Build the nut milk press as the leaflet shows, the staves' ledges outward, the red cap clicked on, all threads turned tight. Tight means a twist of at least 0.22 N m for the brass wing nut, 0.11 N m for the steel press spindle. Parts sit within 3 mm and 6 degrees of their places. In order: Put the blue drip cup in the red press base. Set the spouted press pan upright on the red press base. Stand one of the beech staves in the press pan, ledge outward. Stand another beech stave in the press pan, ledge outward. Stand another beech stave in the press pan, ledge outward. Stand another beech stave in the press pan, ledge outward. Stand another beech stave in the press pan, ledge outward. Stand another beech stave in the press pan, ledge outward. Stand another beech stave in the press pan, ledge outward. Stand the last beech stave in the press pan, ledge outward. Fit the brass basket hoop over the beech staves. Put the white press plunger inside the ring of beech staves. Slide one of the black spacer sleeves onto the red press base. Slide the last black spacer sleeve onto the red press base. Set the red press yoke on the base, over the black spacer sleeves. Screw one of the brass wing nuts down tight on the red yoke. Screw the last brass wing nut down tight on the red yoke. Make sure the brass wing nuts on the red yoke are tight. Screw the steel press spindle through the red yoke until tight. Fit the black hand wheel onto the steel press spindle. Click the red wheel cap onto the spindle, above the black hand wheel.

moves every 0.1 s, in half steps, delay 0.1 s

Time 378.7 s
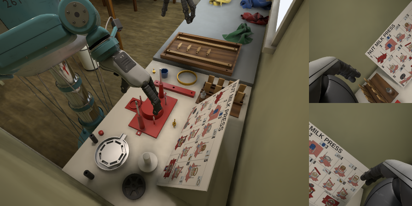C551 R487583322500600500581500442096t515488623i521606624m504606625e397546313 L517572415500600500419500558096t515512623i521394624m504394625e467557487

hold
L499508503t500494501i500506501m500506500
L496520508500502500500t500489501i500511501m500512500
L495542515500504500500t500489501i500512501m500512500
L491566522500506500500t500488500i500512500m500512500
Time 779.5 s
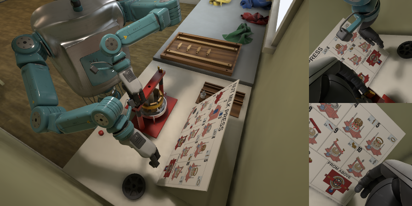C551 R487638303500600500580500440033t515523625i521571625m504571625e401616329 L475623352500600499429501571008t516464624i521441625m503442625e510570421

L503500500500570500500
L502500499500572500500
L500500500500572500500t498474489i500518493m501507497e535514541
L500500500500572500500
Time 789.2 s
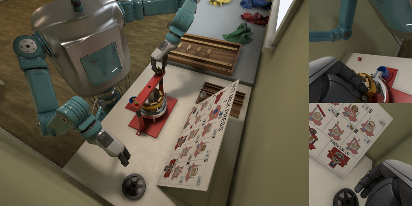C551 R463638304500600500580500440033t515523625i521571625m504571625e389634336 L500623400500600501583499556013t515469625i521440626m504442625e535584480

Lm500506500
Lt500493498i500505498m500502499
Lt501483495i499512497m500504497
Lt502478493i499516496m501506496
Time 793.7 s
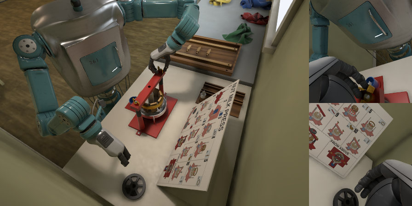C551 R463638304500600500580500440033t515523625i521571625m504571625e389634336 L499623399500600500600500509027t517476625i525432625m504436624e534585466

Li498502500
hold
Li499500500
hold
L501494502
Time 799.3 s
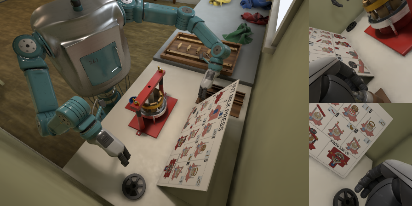C551 R463638304500600500580500440033t515523625i521571625m504571625e389634336 L554661392500600500547500588021t515471624i521436625m504435625e533600472

L494454499500498500500t501485496i499510497m500504498e506472508
L488434497
L473414493500496500500
L459400490500494500500
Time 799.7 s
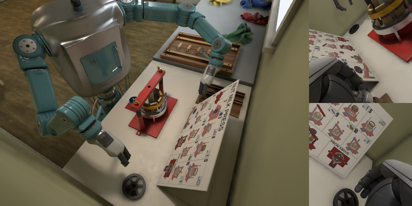C551 R463638304500600500580500440033t515523625i521571625m504571625e389634336 L552652392500600500546500589020t515471624i521436625m504435625e534595474

L449392488500492500500
L443390487501490502500e501452514
L438392486501490502500e499450508
L432398485500488500500e498456501
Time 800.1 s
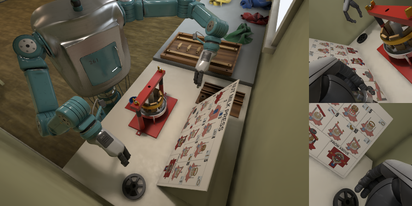C551 R463638304500600500580500440033t515523625i521571625m504571625e389634336 L542630389500600500541500591020t515471624i521436625m504435625e535586478

L423412482498486501500e498460497
L413434479500486503500e497464492
L401460475501484502500e497466485
L388484475500482500500
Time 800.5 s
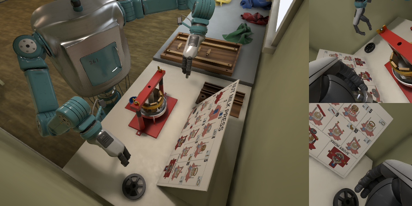C551 R463638304500600500580500440033t515523625i521571625m504571625e389634336 L526612386500600500532500595020t515471624i521436625m504435625e534577478

L381502472500480500500
L381510472500480503500
L394514476500480503500
L412514480498484501500
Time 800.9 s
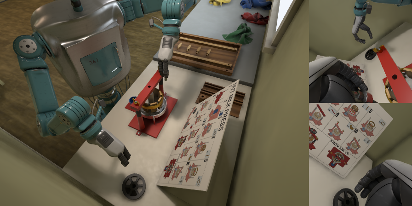C551 R463638304500600500580500440033t515523625i521571625m504571625e389634336 L502611380500600500519499598020t515471624i521436625m504435625e533572470

L438512486498488501500
L461508491
L482502496e495492486
Le498494497
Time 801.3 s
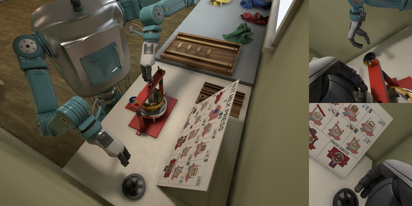C551 R463638304500600500580500440033t515523625i521571625m504571625e389634336 L487614377500600500510500600020t515471624i521436625m504435625e532569461

hold
hold
hold
L500500500503498500500
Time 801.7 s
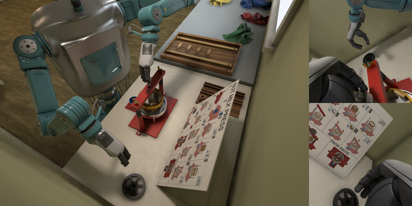C551 R463638304500600500580500440033t515523625i521571625m504571625e389634336 L487614377500600500510500600020t515471624i521436625m504435625e531568461

L500502500
L500502500504500499500
L500502500
L500506500
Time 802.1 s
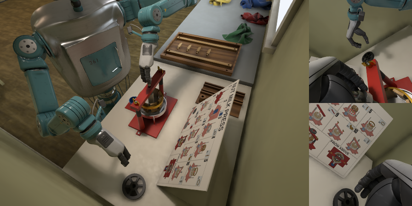C551 R463638304500600500580500440033t515523625i521571625m504571625e389634336 L487614377500600502509498600020t515471624i521436625m504435625e531568460

L501510502
L501510502
L500510500
L498508501
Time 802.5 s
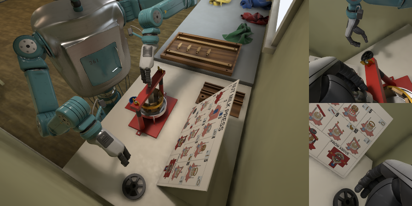C551 R463638304500600500580500440033t515523625i521571625m504571625e389634336 L487616377500600502509498600020t515471624i521436625m504435625e531569460

hold
hold
L501502502498516501500
L501502502496534501500
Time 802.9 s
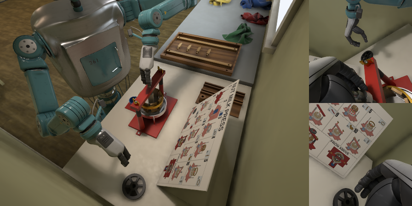C551 R463638304500600500580500440033t515523625i521571625m504571625e389634336 L487617377500600502511498599020t515470624i521436625m504435625e532569460

L502502503497556500500
L502502503500576500500
L504502502500590500500
L504502502500596500500e495534459
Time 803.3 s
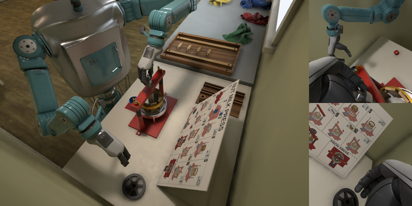C551 R463638304500600500580500440033t515523625i521571625m504571625e389634336 L487617377500600501553500585020t515470624i521435625m504434625e533575461

L503502500500600500500
L503502500500604500500
L503502500500596500500e473514426
L503504500500580500500t502489497i499509498m501504499
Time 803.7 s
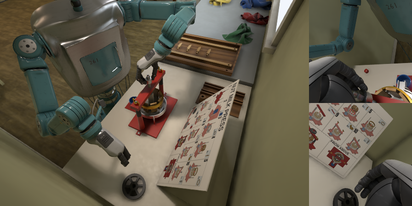C551 R463638304500600500580500440033t515523625i521571625m504571625e389634336 L487617377499600500596500527020t515470624i521435625m504434625e530582449

L502502499499550498500t501496499i500503499m500502500
L500502500t500501500i500499500m500499500
Li500499500
Lt499501500i500498500m500497500
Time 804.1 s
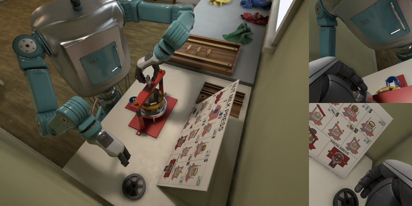C551 R463638304500600500580500440033t515523625i521571625m504571625e389634336 L488617377500600500600500497023t516472624i521434625m504434625e526583440

Lt500502500i500498500m500497500
L502500499500500500500t500506500i500495500m500495500
Lt500509500i500493500m500494500
L500500500t500507500
hold
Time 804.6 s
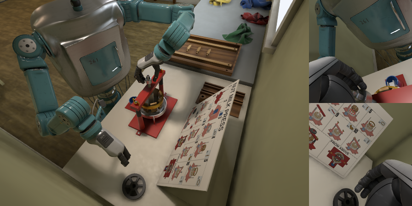C551 R463638304500600500580500440033t515523625i521571625m504571625e389634336 L488617377500600500600500498033t515477624i521429626m504428625e526583440

Lt500501500
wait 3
L499500498
L489500485
L477500472
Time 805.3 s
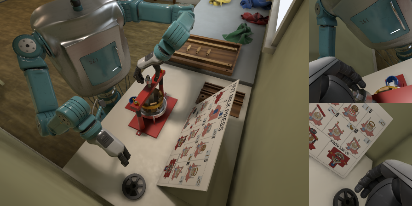C551 R463638304500600500580500440033t515523625i521571625m504571625e389634336 L488617377500600500600500498040t515481624i521426625m504426625e526583440

L468500473
L467500485
L469500498e496492495
L473500507
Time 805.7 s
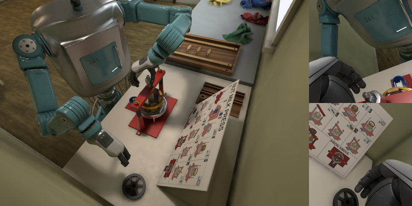C551 R463638304500600500580500440033t515523625i521571625m504571625e389634336 L481617372500600500600500498042t514483624i521426625m504426625e523582435

L478500514t503497500
L482500520t504496500
L489502523t506495500
L497502527t509496500
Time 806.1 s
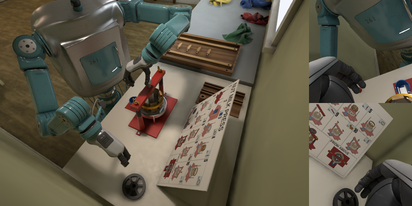C551 R463638304500600500580500440033t515523625i521571625m504571625e389634336 L477617374500600500600500497041t509482624i521426625m504426625e524582435

L504502526t510500501
L513502525t510504501
L522504521t509507501
L527504513t506509501
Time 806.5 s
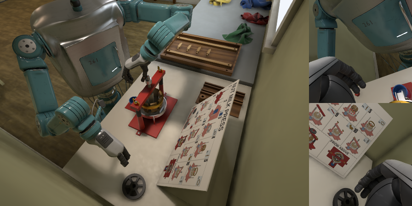C551 R463638304500600500580500440033t515523625i521571625m504571625e389634336 L476617378500600500600500497032t516473624i521426625m504426625e526582438

L527504503t502510501
L524502495t498509501
L519500489t496506500
L514500485t495503500
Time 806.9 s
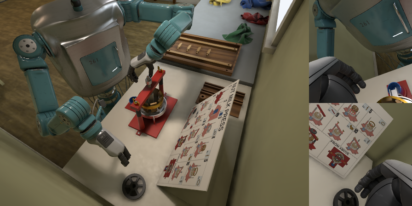C551 R463638304500600500580500440033t515523625i521571625m504571625e389634336 L482618379500600500600500498042t522483625i521426625m504426625e527583441

L508502480t493501500
L501502477t493499500
L492502479t493496500
L485500483t494494500
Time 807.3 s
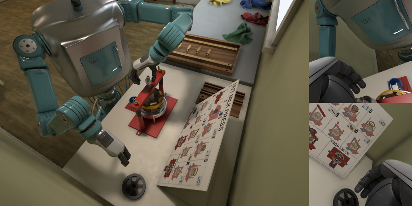C551 R463638304500600500580500440033t515523625i521571625m504571625e389634336 L484618376500600500600500498047t518487625i521426625m504426625e526583438

L479500488t496492499
L476500495t498490499
L477502502t502490499e498494497
L480502510t504491499
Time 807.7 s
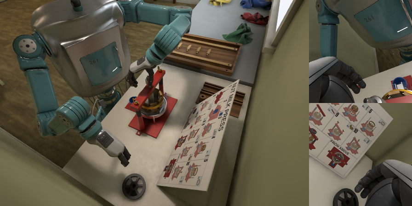C551 R463638304500600500580500440033t515523625i521571625m504571625e389634336 L480618373500600500600500498044t509485624i521426625m504426625e524583435

L485500516t505494500
L488500521t507496500
L496502525t508499501
L506502525t509503501
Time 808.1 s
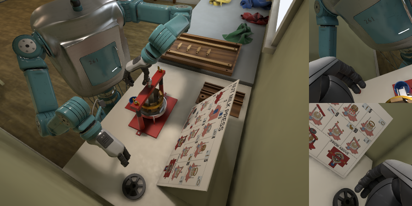C551 R463638304500600500580500440033t515523625i521571625m504571625e389634336 L476618375500600500600500497034t509475623i521426625m504426625e524582436

L515504524t510506501
L521504519t509509501
L525504511t506512501
L526504501t501512501
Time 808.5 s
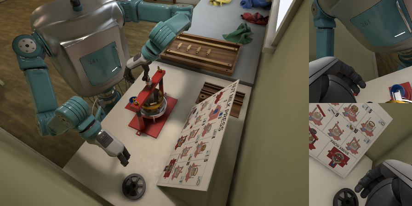C551 R463638304500600500580500440033t515523625i521571625m504571625e389634336 L478618380500600500600500497032t519473623i521426625m504426625e526583440

L523504494t498511501
L519502489t496506501
L513500483t495503501
L506500481t494500500
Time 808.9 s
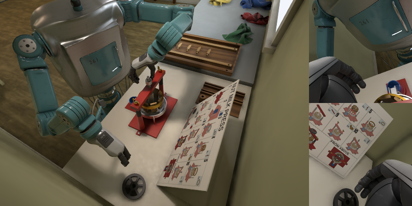C551 R463638304500600500580500440033t515523625i521571625m504571625e389634336 L483619379500600500600500498044t521485624i521426625m504426625e527584441

L498500480t494497500
L492500479t494495500
L484500482t495493499e490492483
L479502488t496491499
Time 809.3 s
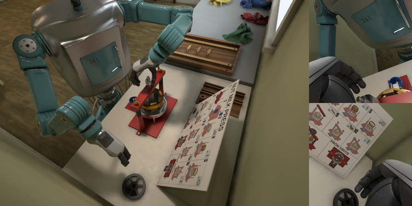C551 R463638304500600500580500440033t515523625i521571625m504571625e389634336 L483619375500600500600500498048t516488625i521426625m504426625e525584437

L476502498t499490499
L476500505t502491499
L478500511t505491500
L483500517t507492500
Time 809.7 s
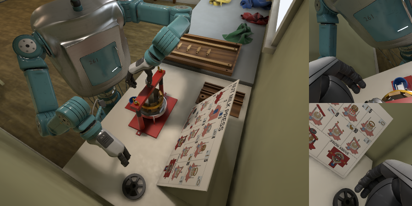C551 R463638304500600500580500440033t515523625i521571625m504571625e389634336 L479619373500600500600500498042t508483624i521426625m504426625e524583435

L489500523t508494500
L497502527t510498500
L506502525t510502501
L516504523t509506501
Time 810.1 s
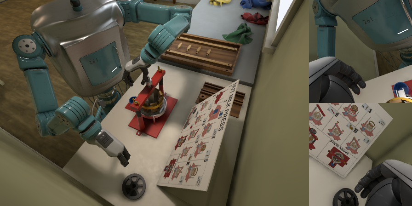C551 R463638304500600500580500440033t515523625i521571625m504571625e389634336 L476619377500600500600500497031t512472623i521426625m504426625e525583437

L522504516t506509501
L524504510t503511501
L526502501t499512501
L523502494t497511501
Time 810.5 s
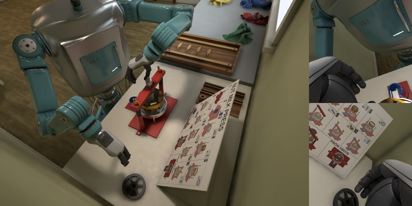C551 R463638304500600500580500440033t515523625i521571625m504571625e389634336 L479619380500600500600500497033t522474623i521426625m504426625e527584441

L518502487t495508501
L512502482t494505501
L505500479t493502500
L498500480t494499500e490490480
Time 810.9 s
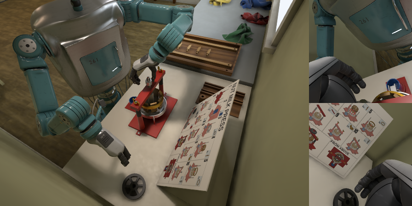C551 R463638304500600500580500440033t515523625i521571625m504571625e389634336 L483620378500600500600500498046t519486625i521426625m504426625e526584440

L489500481t495496500
L484502485t497494500
L481500491t498492499
L478500496t501491499
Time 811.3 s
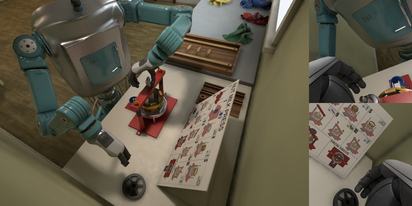C551 R463638304500600500580500440033t515523625i521571625m504571625e389634336 L482620374500600500600500498048t512488625i521426625m504426625e524583436

L476500505t503490499
L478500511t505490499
L487500512t506492500
Lt507494500
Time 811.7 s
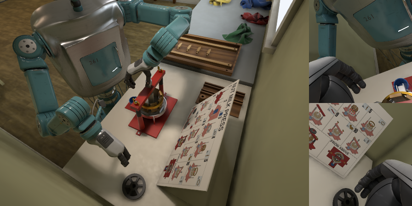C551 R463638304500600500580500440033t515523625i521571625m504571625e389634336 L477620374500600500600500497038t509479623i521426625m504426625e524583435

Lt508498500
Lt508501501
Lt507503501
Lt507505501
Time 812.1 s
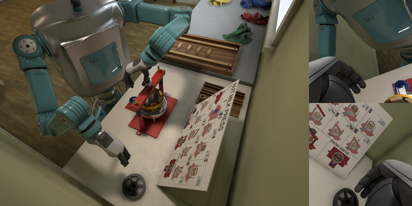C551 R463638304500600500580500440033t515523625i521571625m504571625e389634336 L477620374500600500600500497033t513474623i521426625m504426625e524583435

Lt507507501
Lt506508501
Lt506509501
L504500512t506510501
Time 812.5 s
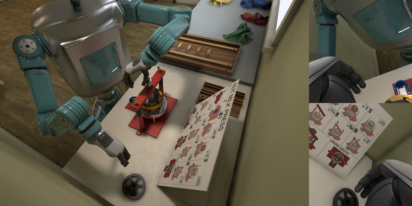C551 R463638304500600500580500440033t515523625i521571625m504571625e389634336 L476620374500600500600500497034t515474623i521426625m504426625e524583435

L502500520t506511501
L507500527t507512501
L513500528t507513501
L521502522t507514501
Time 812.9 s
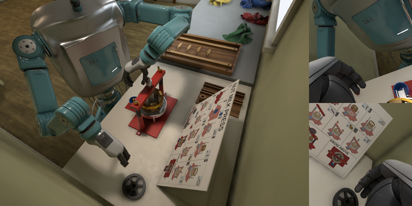C551 R462638304500600500580500440033t515523625i521571625m504571625e389634336 L475620377500600500600500496035t515475624i521426625m504426625e525584438

L528504514t504515501
L527504507t499513501
L524502500t497509501
L520500493t495500500
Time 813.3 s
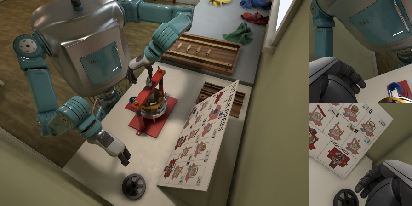C551 R463638304500600500580500440033t515523625i521571625m504571625e389634336 L480620380500600500600500498049t522489625i521426625m504426625e527584441

L516502488t495493500
L510502483t495491499e495492489
L503502480t497492499
L495500479t496492499
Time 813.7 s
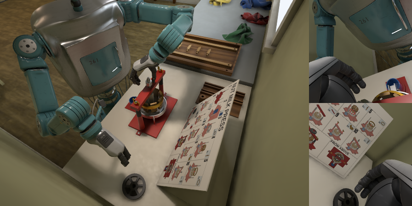C551 R463638304500600500580500440033t515523625i521571625m504571625e389634336 L483620378500600500600500498046t518487625i521426625m504426625e526584440

L488500479t496492499
L481500484t496490499
L476500490t497488499
L474498499t500487499
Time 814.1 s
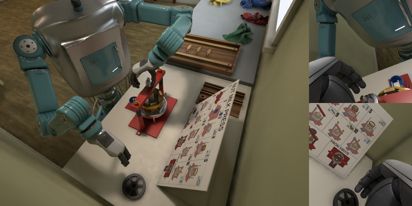C551 R463638304500600500580500440033t515523625i521571625m504571625e389634336 L482621374500600500600500498046t513487625i521426625m504426625e525584436

L475498506t503488499
L478500514t506491499
L484502519t507494500
L494502522t507499500
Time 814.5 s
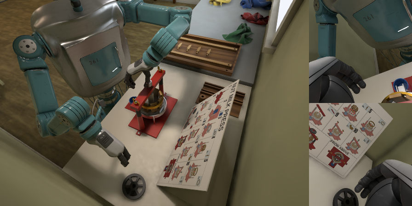C551 R463638304500600500580500440033t515523625i521571625m504571625e389634336 L477620374500600500600500497034t510475623i521426625m504426625e524584435

L500502524t507502501
L509502523t506506501
L515502521t506509502
L521504515t505511502
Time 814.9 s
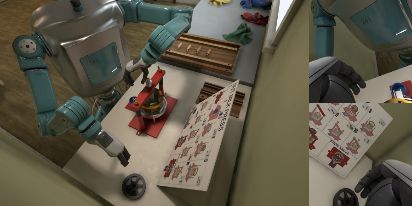C551 R463638304500600500580500440033t515523625i521571625m504571625e389634336 L477620378500600500600500497029t515470623i521426625m504426625e526584439

L525504507t502512501
L523502498t499511501
L523502491t496510500
L517502485t495507500
